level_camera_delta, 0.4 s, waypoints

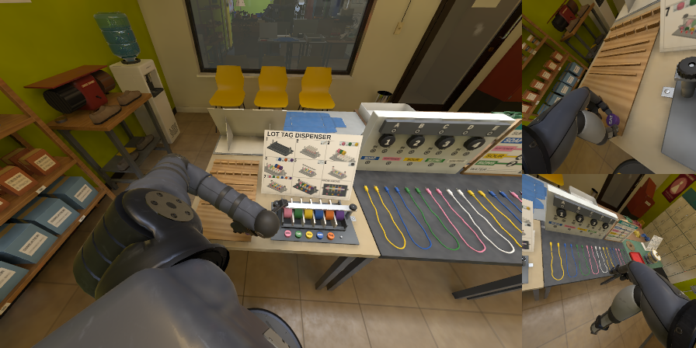R 524 172 71, 0 100 0, 72 0 69, 96, tips 15 -12 123, 21 106 124, 4 106 125, -13 107 122, -28 104 102. L -50 626 315, 1 100 -1, 72 -1 -69, 10, tips 15 -30 124, 15 -66 125, 7 -44 69, -10 -40 61, -21 -40 55. Base. Head 46 45. Camera 678, 0 71 70, 100 0 0

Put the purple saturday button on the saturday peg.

R501500500 L581483498501548500490t501490497i501509498m500500495r500499496l500499497 E499500
